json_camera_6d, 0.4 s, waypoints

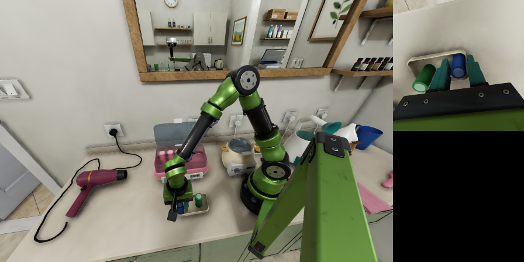R -62 293 505, 0 84 55, -99 9 -13, 34. Camera 1366, 0 -84 -55
{"arm": {"position": [-0.062, 0.293, 0.505], "rotation": [0.157, 0.541, -0.826, -0.988, 0.090, -0.129], "gripper": 0.034}}

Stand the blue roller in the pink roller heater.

{"arm": {"position": [-0.062, 0.293, 0.505], "rotation": [0.156, 0.541, -0.827, -0.988, 0.088, -0.129], "gripper": 0.000}}
